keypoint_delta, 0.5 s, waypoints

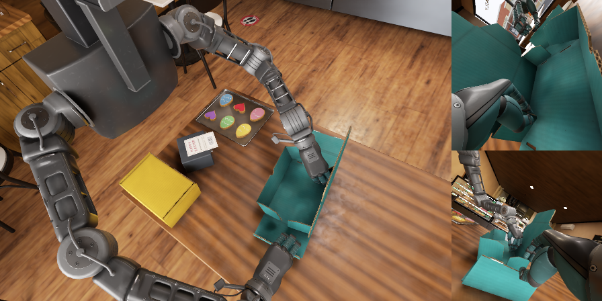R 49 750 182, 36 78 51, 53 -62 58, 23, tips 18 36 121, 21 73 125, 4 74 125, -12 74 122. L 200 810 411, 38 92 -7, -16 14 98, 0, tips 16 -39 123, 21 -51 126, 4 -49 125, -12 -48 120. Base. Camera 839, -12 82 56, 99 14 0

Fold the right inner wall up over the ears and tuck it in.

R468543449504500506516473518t496484503i500500500m500500500r500500500 L498505499497500501497501501t505467483i497526486m501512492r500502499 B500499500
